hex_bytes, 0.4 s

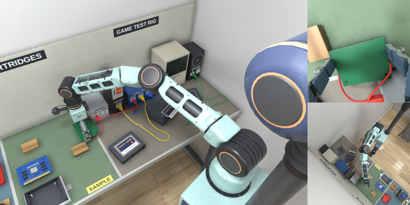R -314 938 682, 0 100 0, -55 0 84, 110. Base. Camera 965, 2 73 68, 100 -3 0

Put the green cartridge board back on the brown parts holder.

8368177569F68018033C2800800800
